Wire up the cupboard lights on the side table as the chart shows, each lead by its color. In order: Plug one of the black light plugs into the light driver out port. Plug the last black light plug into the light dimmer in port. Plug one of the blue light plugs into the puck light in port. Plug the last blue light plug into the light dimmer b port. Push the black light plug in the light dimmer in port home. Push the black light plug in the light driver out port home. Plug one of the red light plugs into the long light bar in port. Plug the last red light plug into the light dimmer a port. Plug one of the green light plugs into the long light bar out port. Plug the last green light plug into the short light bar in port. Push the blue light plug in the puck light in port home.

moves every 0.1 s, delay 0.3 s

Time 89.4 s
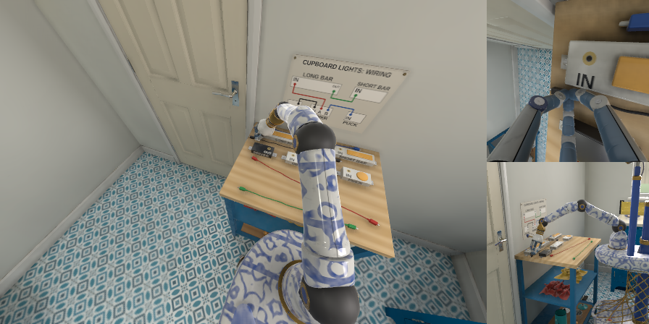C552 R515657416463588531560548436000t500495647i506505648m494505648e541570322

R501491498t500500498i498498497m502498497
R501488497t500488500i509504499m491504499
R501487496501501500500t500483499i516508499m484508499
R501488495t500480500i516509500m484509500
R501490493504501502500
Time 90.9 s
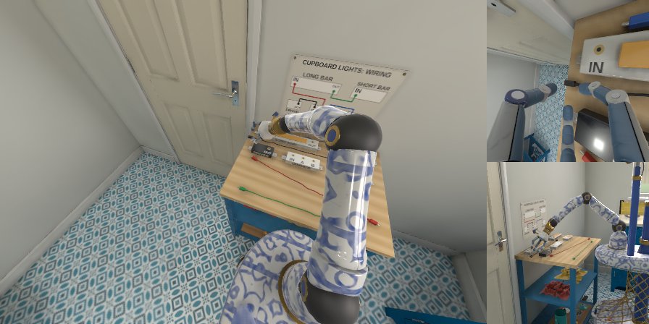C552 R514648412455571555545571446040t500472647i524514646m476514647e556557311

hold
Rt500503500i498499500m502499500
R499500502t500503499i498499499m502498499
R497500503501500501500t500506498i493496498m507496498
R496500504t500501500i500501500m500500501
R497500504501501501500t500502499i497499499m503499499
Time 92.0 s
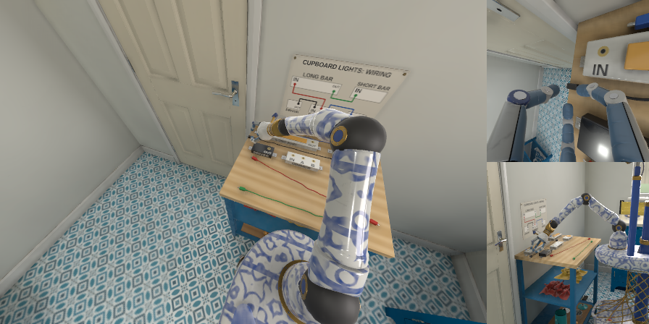C552 R512648414454568557543573447031t500476646i521512646m480512646e558559313

R496500504502501501500t500497501
R496500504501501501500
R496501504501501501500
R497501504501501501500
R497501504502501501500
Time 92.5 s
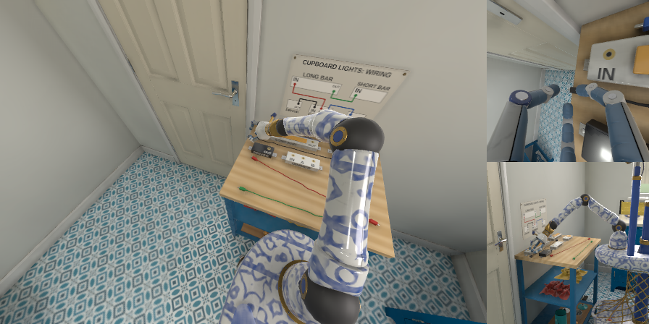C552 R510649416454566559541575448032t500476647i520512646m480512647e558561314

R496502504
R498503504
R499504502
R499504500
R500505500
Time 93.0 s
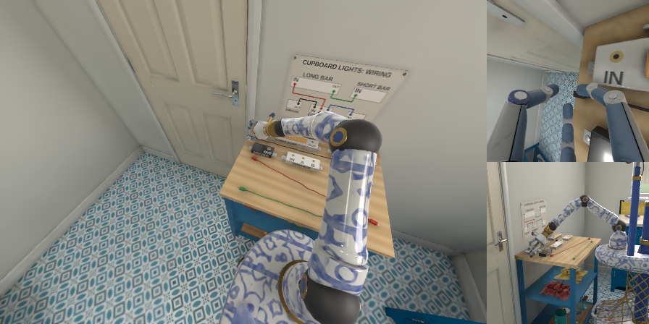C552 R508650418454564561539576449032t500476647i521512646m479512647e559563316

R500505500
R500505500
R500506500500500501500
R500506501
R501506501
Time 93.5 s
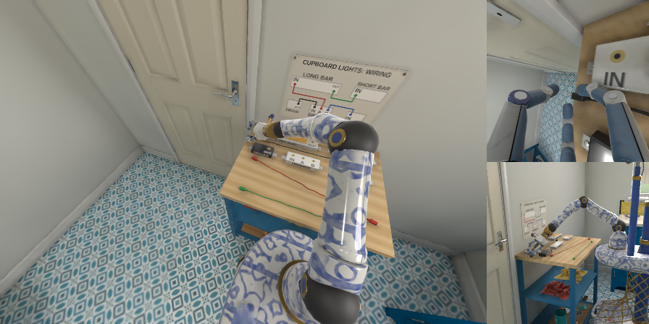C552 R508652418454564561539577449032t500476647i520512646m479512647e561565317

R500505500i503500501
R500505500
R500505501
R500505501i503500501
R500504501i504500501
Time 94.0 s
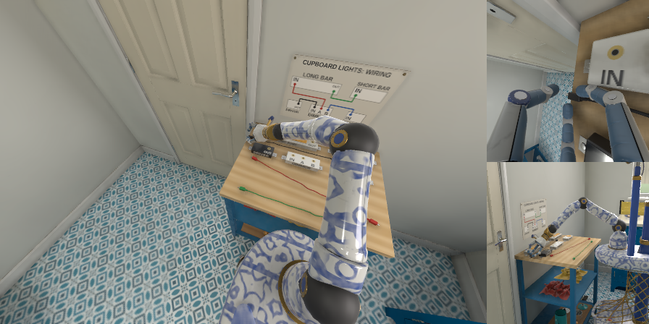C552 R508655418454564561538577449031t500476647i519512646m479512647e563568318

hold
hold
R500502500t500502500i501499501m503499500
R500503500t500505500i498498501m505498500
R500504500i497498500m505498500
R499504501t500505500i496498500m505498500
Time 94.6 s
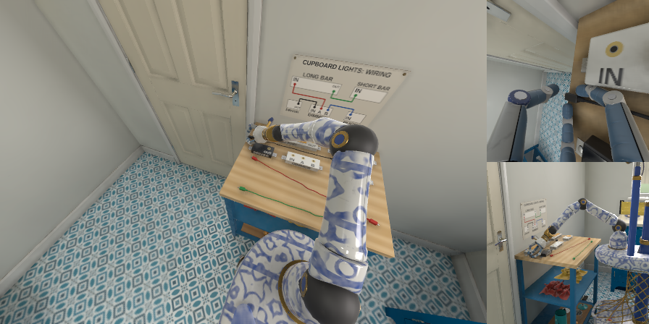C552 R508656418454564561538577449031t500476647i519512646m479511647e564569319

R499504501t500505500i495499500m505498500
Rt500505500m505499500
R500503500t500505500i500502500m501502500
Rt500505500
Rt500505500
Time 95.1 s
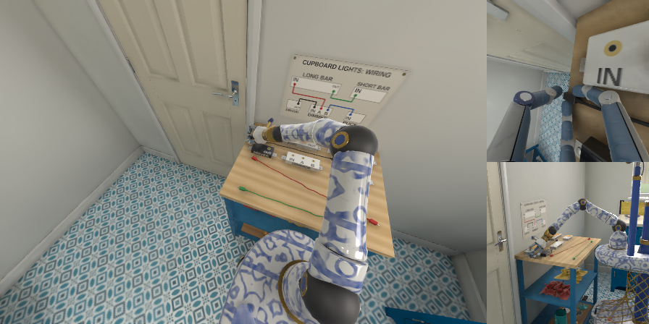C552 R508658419454564561538577449017t500483647i515506646m486506646e565570319

Rt500505500i500504501
Rt500505500i501504501
Rt500501499i499502500m502502500
Rt500504497i494499498m507498497
Rt500508495i489496495m512496494
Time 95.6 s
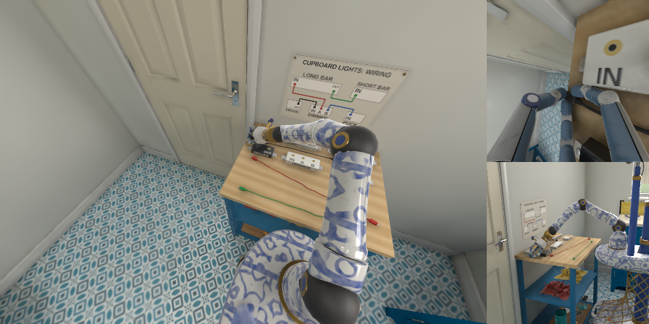C552 R508658419454564561538577449011t500491647i515506645m486505646e565570319

R500500500t500509495i488496495m512495494
R499493500
R498485501
R490478503t500504498m512495494
R483473506
R480470505500500499500t500503499
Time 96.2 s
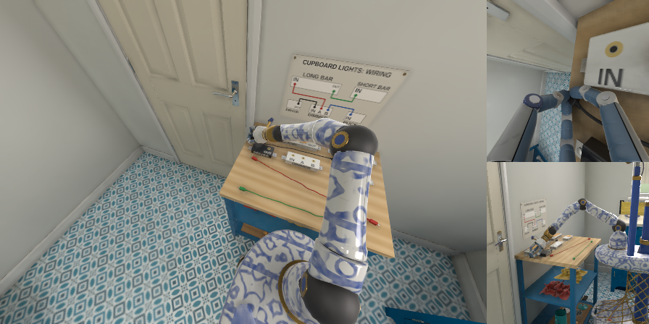C552 R508655419453564561538577449005t500495644i512505644m488505645e563568318

R483468502500499497500m512496494
R496475494502496488500
R508483488505492479500i490497495
R514489484505489475500
R515492484504488474500m513496493
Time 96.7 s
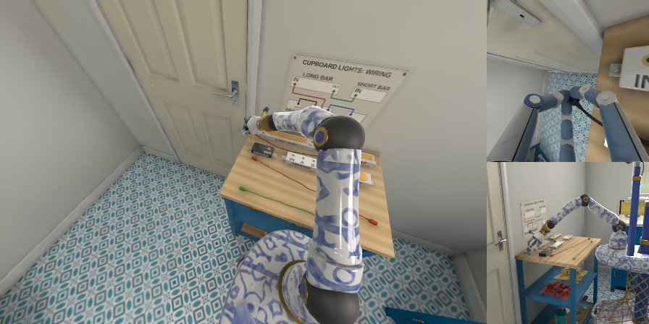C552 R500641419456566561545575451005t500494645i513505645m488505645e547558313

R515493485503487473500
R515494486503487473500i490498495
R514496485502487473500
R514497485501486473500t500502498
R514498485499486473500
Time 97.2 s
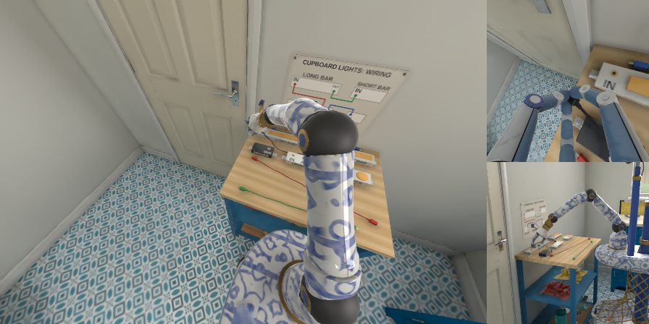C552 R508637412475577559582549471005t500494645i512505644m488505645e534549304

R514499486498486473500t500502499
R513499486497486473500
R513499486497486474500
R513500486496485474500
R513502486494485474500m514497493
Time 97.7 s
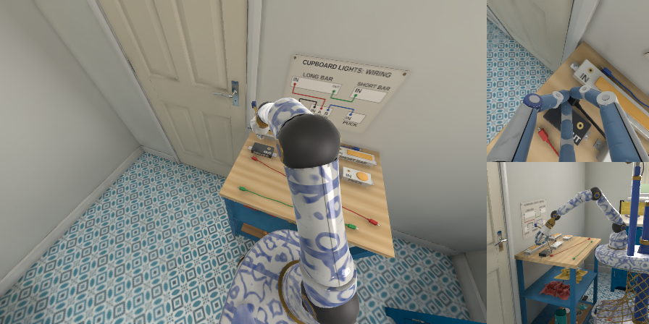C552 R515636404498583556600505495006t500494644i512505644m488505645e522546297

R513503486493485474500
R513504487493485474500
R513505487492485475500
R512507487491486476500
R511509488491488478500
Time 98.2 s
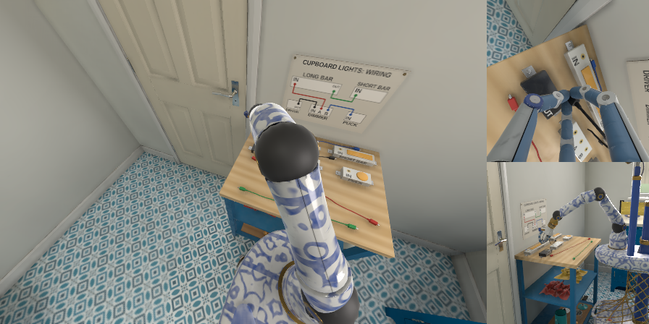C552 R523636397521583552590462523005t500494644i512505644m488505645e513547293

R509510490492490482500i489498495
R507513493495494488500t500501499
R505515494
R503511496499500498500
hold
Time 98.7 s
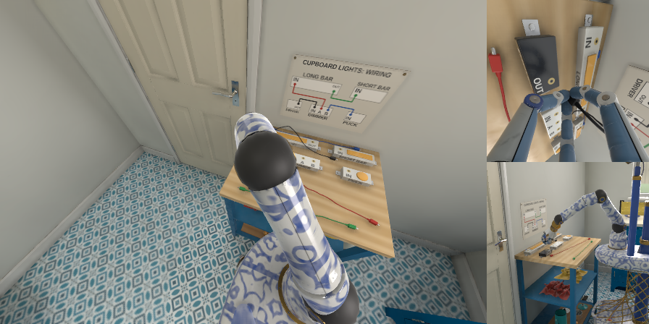C552 R528641392539579547566440545005t500494644i512505644m488505645e506550292

Rm514497492
R500500500
hold
hold
R499501500
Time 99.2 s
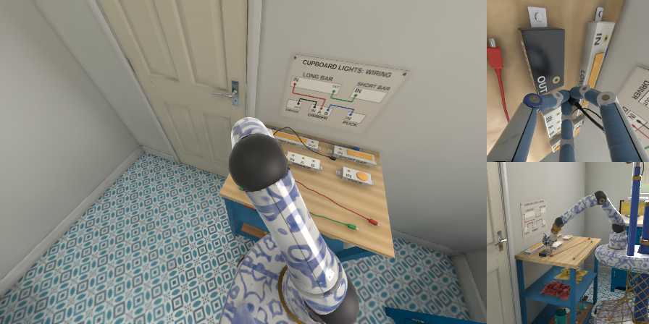C552 R529644391541579547565439546006t500494644i512505644m488505645e505551292

R499503500499500501500
R498505501
R499505501499499501500m515497493
R498506500498499501500
R499505500498500502500
R499505501m515497492
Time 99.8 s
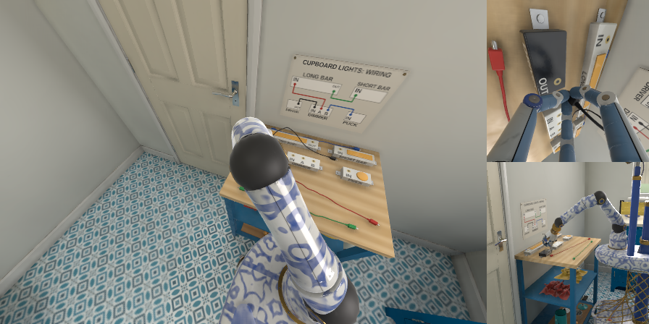C552 R528645391540579546565440547006t500494644i512505644m488505645e505552293

R499505501499500501500
R499506500
R500506500
R499505500
R500504500
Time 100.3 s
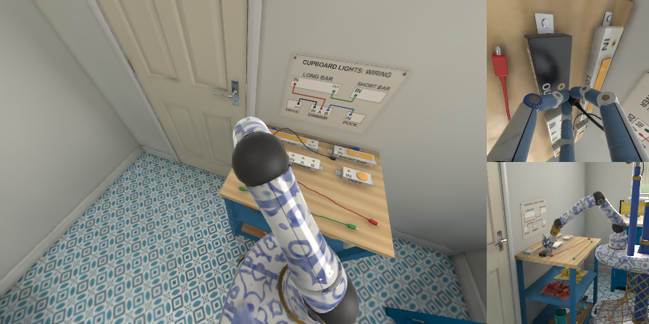C552 R528648391538581544566443548006t500494644i512505644m488505645e506553295

R500504500i488498494
R500504500
R500505500
R501505500
R501505501
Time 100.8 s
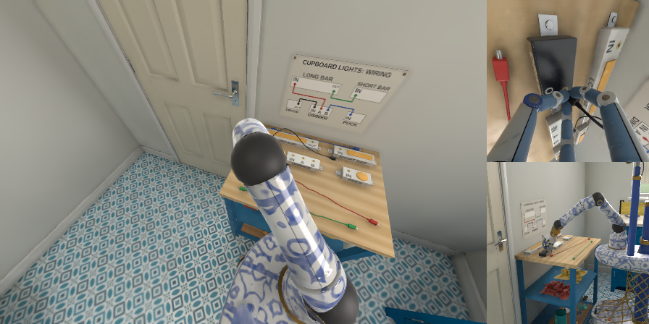C552 R528651391538581544566443548005t500494644i512505644m488505645e505554296

Ri488498495
Rt500500501
Rm514496493
hold
hold
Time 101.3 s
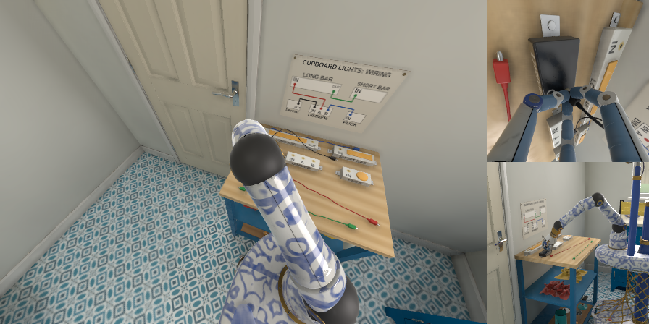C552 R527652391538581544566443548005t500495644i513506644m489506645e505555297

Rt499505498i481494490m521492487
R502503501t499509495i476491485m526489482
Ri475491484m526488481
R502503502
R502504502
R502506502
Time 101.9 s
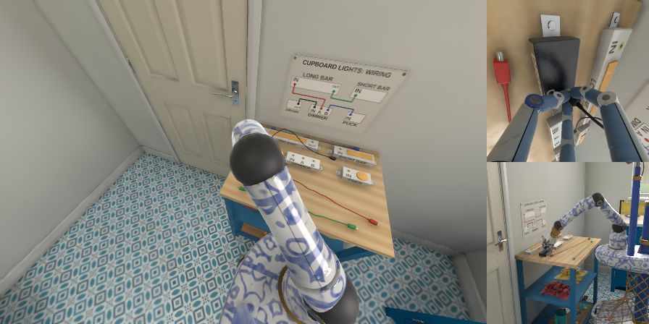C552 R528652391538581544566443548004t500496644i512505644m489506645e505555297

R502508502
R502510502
R502511503
R502511503
R502511503t500512492i480490488m522488486
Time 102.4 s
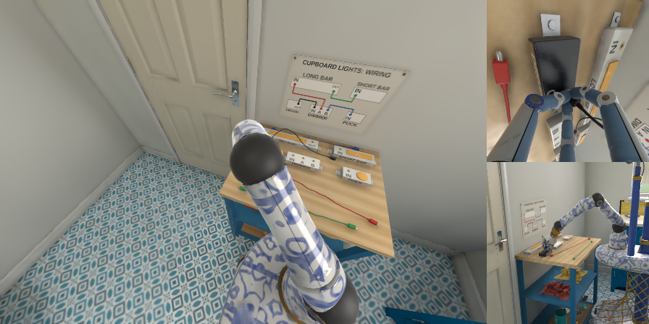C552 R528653392538581544566443548003t500496643i512505644m489506644e505555298

R500501502
R501501503
hold
hold
hold
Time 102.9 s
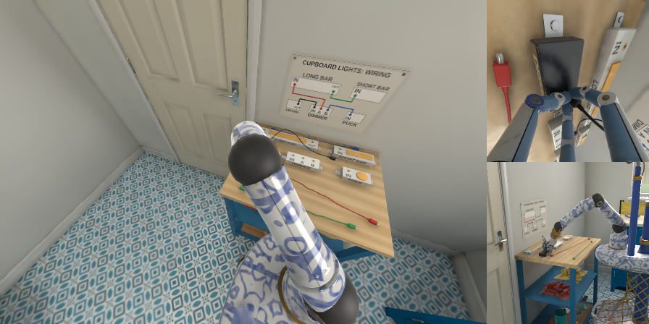C552 R527653391538581544566443548003t500497643i512505644m488506645e504555297

hold
R502502503i481492488m522489486
R502500502t500506497i490496495m511495494
R501499500t500500499i499500500m501500500
Rt500499500i501501500m499501500
R501498500t500499500i501501500m499501500
R500490498t500498500i501501500m499501500
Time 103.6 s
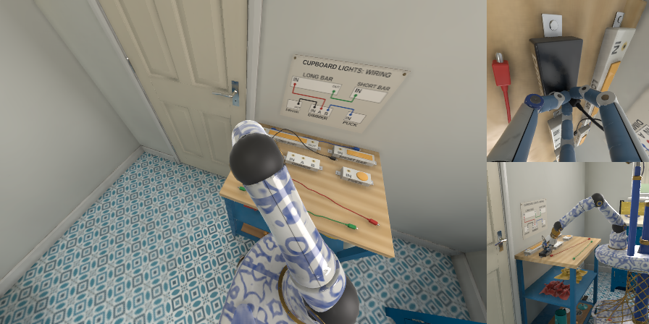C552 R528653391538582544566443548005t500496643i512505644m488506645e505555297

R498479496t500497500i502502500m498502500
R498466493t500486501i508506500m493505500
R500458492499500500500t500491502i504505501m497503501
R505450491498499499500t500487502i508506502m493505501
R511445490496497497500t500489502i508506502m492505501
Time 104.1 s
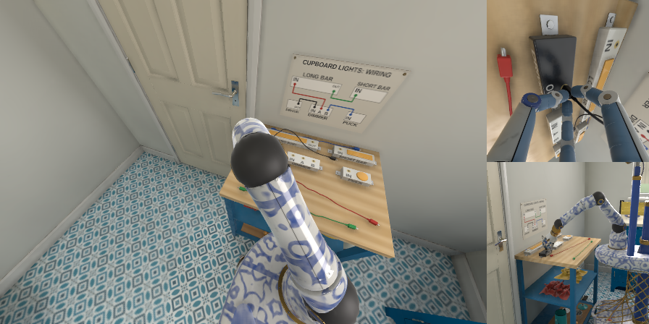C552 R527645390538581544566443548014t500490644i516507644m484508645e507550293

R517449491491491493500t500490501i506504501m494504500
R522457493486486490500i502502501
R524467495483482488500i499500500m499501500
R526473496482481487500t500499500
R526479497482480487500
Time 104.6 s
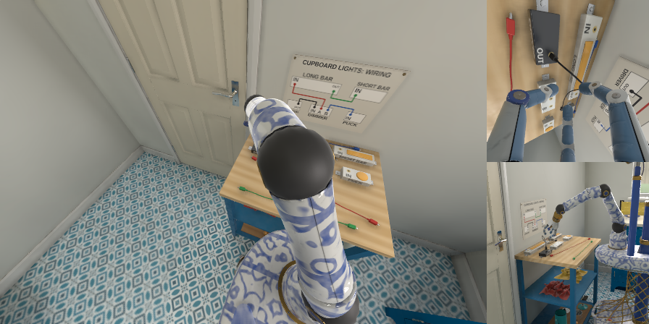C552 R534619385540583540555444562040t500473646i525514647m476514646e518540284

R527483498482480488500
R527487499481480489500
R527490499481480489500
R526494499480480490500
R527495499480480490500
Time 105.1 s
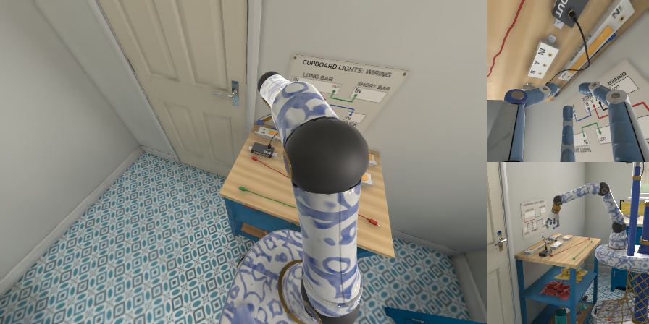C552 R548609383546584529515461591040t500472646i524514647m476514646e525538286

R528498500480480491500
R527501500480480492500
R527502500479480492500
R527504500479480493500
R528507500479480494500
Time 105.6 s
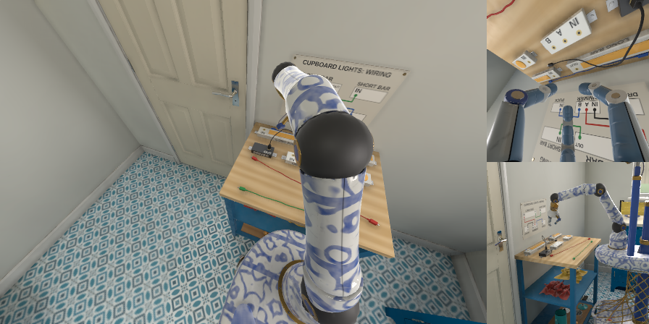C552 R562607383553583517476496597040t500472646i524514647m476514646e530540292

R528509500479480494500
R528512500478481494500
R528514501478481495500
R528517501478481496500
R528521501478481497500
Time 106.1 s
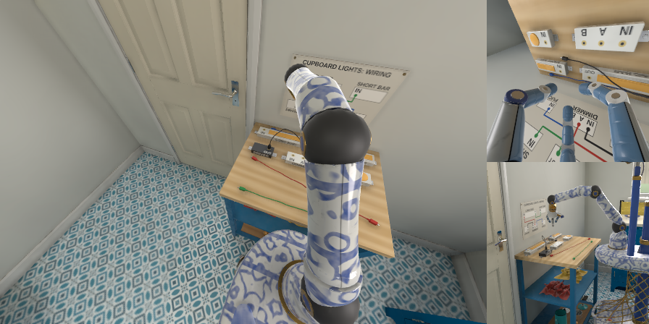C552 R577611383559581505446535576040t500472646i524514647m476514646e535545299

R527525501478482497500
R527530501478482497500
R527537500479483498500
R525542500481485499500
R520543500488490500500
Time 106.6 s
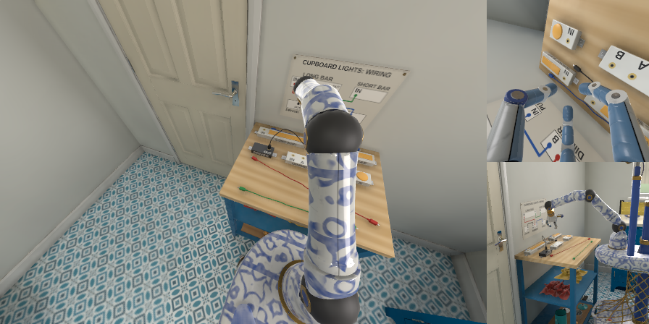C552 R591623383564577494429562535040t500472646i524514647m476514646e541553309

R515541500495495500500
R510534499
R505524499
R502512500
hold
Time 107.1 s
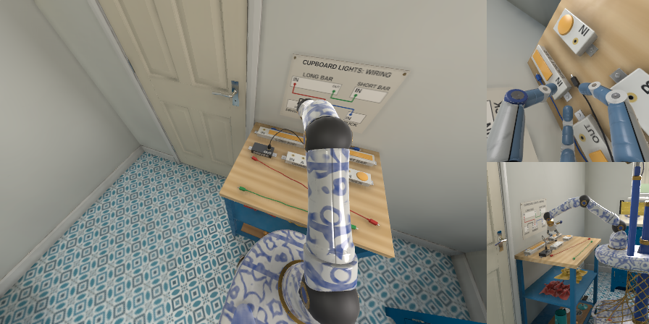C552 R601644383566574489426567511040t500472646i524514647m476514646e545563317

R500500500
R500500499500500500500
Rt500502500i498499500m501499500
R504500500t500501500
R507502499500499500500t500504499i494496498m506497498
R510504498500498500500t500502500i498499500m503498500
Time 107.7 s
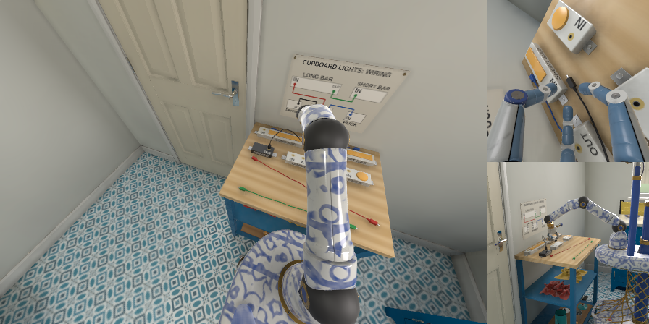C552 R602647383566574489426567511040t500473646i524514647m476514646e545564318

R511505498500497499500t500502500i497498499m503499500
R512505499500497499500t500500501i501501501m499501501
R512507498500497500500t500501500i498499500m501499500
R510507498t500505498i493496497m506496497
R508507499500499500500t500500501i501500500m500500501
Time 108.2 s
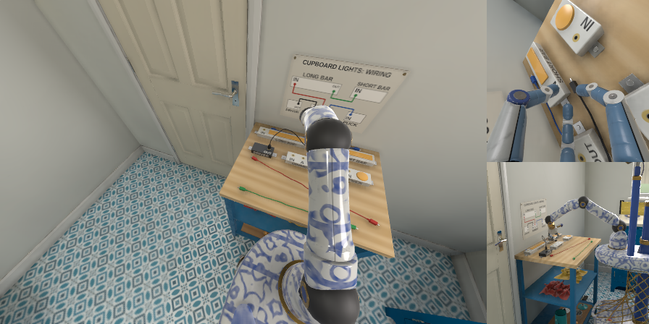C552 R607649382567574491427567509032t500476646i520512646m479512646e547564318

R504509500t500499501
R502510500
R500510500t500499500
R500509500i501501501
R500507500
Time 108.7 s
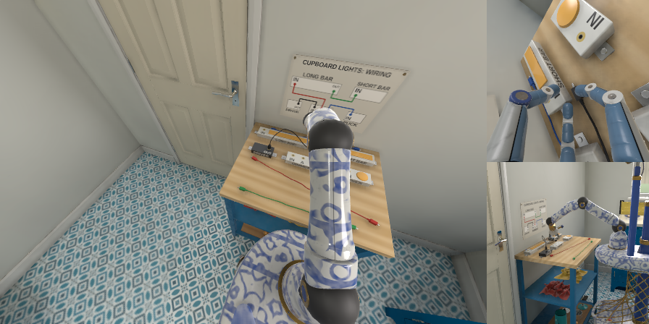C552 R610654382567574493426567507031t500476647i520511646m480512647e548566319

R500506500
R500505500
R500504500t500503500i497498500m503498500
R500504499t500505500i495497500m505497500
R500505499t500505500m502499500
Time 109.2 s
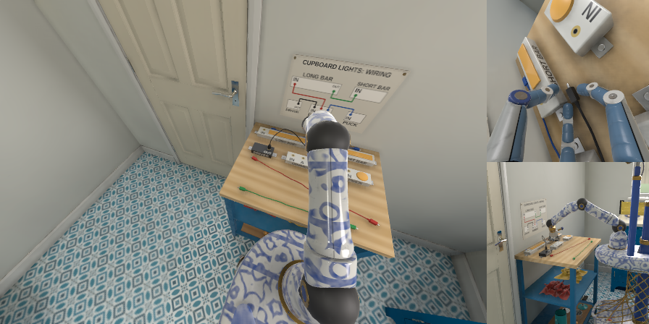C552 R610658382567574493426567507032t500476647i521512647m480512647e548568320

R501505499t500505500i495498500m500502500
R502505499t500505500i495499500m500503500
R502505499t500505500i495499500
R502505499t500505500i495499500
Rt500505500i496499500
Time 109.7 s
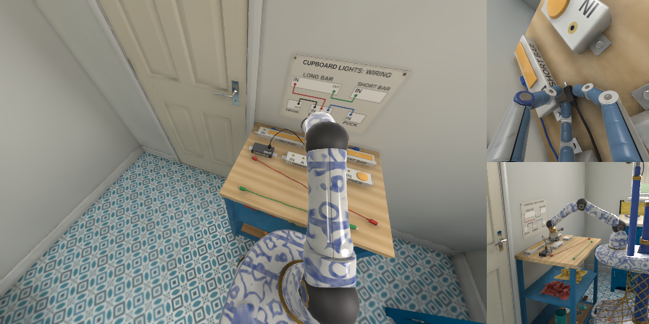C552 R610659382567574493426567507020t500483647i515507646m481507646e548568321

Rt500505500i496500501
Rt500501500i496499501
Rt500503498i496499498m503503500
Rt500506496i494498496m507500498
Rt500506497m507501499
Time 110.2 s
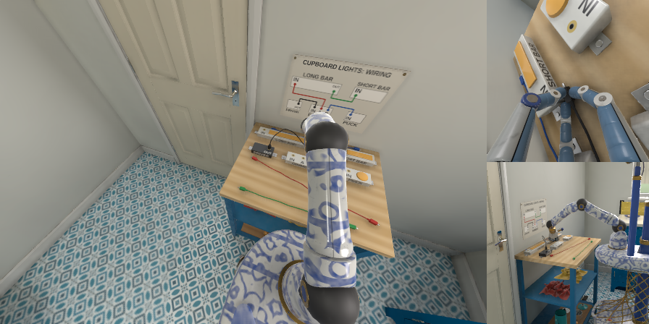C552 R610659382567574493426567508013t500488647i510504647m481507645e548568321

Rm506501499
Rt500504498
R502502498
R501495499
R498487499
R493478500502501500500t500502499m507498497
R488473500505504500500t500502499i493498496m507495497
R485473499511509500500t500503499i491497495m508495496
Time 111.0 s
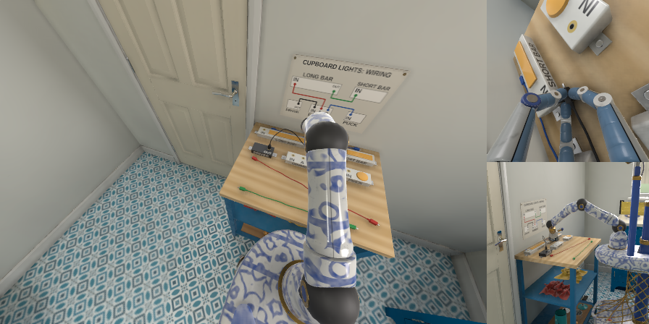C552 R610658382567574493426567507010t500492645i509504646m482509645e548567320

R483476499518514501500i490497495m509495496e485481487
R481480499521517501500t500504498i489497494m510495495
R480483499522518502500t500504498
R481486499523518503500
R481487498523519503500i489497494
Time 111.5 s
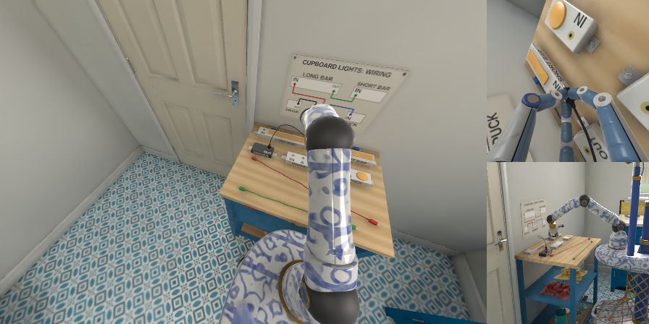C552 R602646382565576498428563531008t500492645i509504645m483507645e542558314

R480488499522519503500
R480490499521519504500i489497494m510497496
R481492499521518505500
R481492498521519505500t500501499
R480493499521519506500i489498494
